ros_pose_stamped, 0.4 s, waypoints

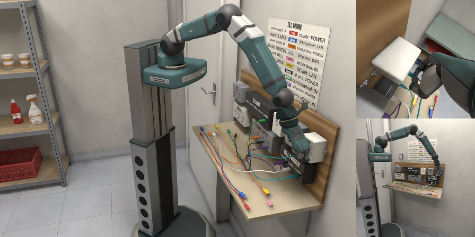R 692 -90 1068, -6 38 -92, 71 -63 -31, 0, tips 17 36 106, 19 55 109, 7 45 63. Base. Camera 884 -1098 1664, -54 73 -41, 81 58 -3
pose: {position: {x: 0.6920, y: -0.0900, z: 1.0681}, orientation: {x: -0.902, y: -0.383, z: -0.049, w: 0.191}}
gripper: {position: 0.0000}
thumb: {thumb_x: 0.0169, thumb_y: 0.0360, thumb_z: 0.1063}
index: {index_x: 0.0191, index_y: 0.0548, index_z: 0.1087}
middle: {middle_x: 0.0068, middle_y: 0.0449, middle_z: 0.0627}
base: {forward: 0.0000, left: 0.0000, turn_left: 0.000}

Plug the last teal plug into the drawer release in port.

pose: {position: {x: 0.6911, y: -0.0890, z: 1.0686}, orientation: {x: -0.903, y: -0.382, z: -0.050, w: 0.191}}
gripper: {position: 0.0138}
thumb: {thumb_x: 0.0161, thumb_y: 0.0242, thumb_z: 0.1066}
index: {index_x: 0.0172, index_y: 0.0693, index_z: 0.1079}
middle: {middle_x: 0.0068, middle_y: 0.0439, middle_z: 0.0677}
base: {forward: -0.0001, left: 0.0000, turn_left: -0.002}
